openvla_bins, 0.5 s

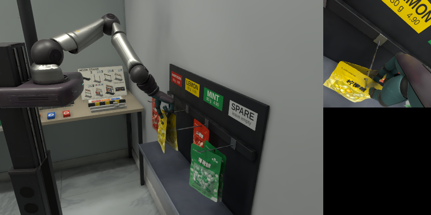R 15 39 1074, 1 93 37, 96 -11 25, 3, tips 15 33 124, 16 60 125, 6 43 74, -10 41 66, -21 39 60. Camera 1522, 0 -93 -36

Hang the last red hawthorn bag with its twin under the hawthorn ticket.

125 101 116 139 130 93 20 128 127 128 128 129 128 128 128 128 128 128 128 128 128 128
